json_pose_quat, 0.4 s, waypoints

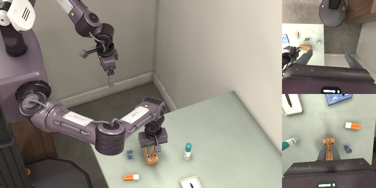R 482 -297 81, 0 0 -100, -100 8 0, 18. L 374 -42 331, 0 0 -100, 0 100 0, 110. Camera 78 -1252 1652, 22 61 -76, 94 -33 1
{"right": {"position": [0.482, -0.297, 0.081], "rotation": [0.001, 0.677, -0.736, -0.001], "gripper": 0.018}, "left": {"position": [0.374, -0.042, 0.331], "rotation": [0.001, 0.000, -1.000, -0.001], "gripper": 0.110}}

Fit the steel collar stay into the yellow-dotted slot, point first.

{"right": {"position": [0.482, -0.299, 0.062], "rotation": [0.001, 0.677, -0.736, -0.002]}, "left": {"position": [0.374, -0.042, 0.332]}}
